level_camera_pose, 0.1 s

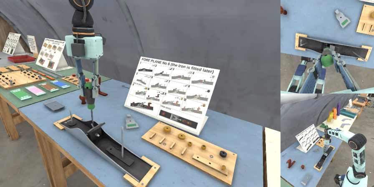R -172 216 496, -1 100 0, 98 1 -19, 31. Base. Camera 423, 2 41 91, 100 -4 0
R457554374499600500598501481031 B500500500

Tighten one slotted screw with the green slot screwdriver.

R457553374499600501599501513022
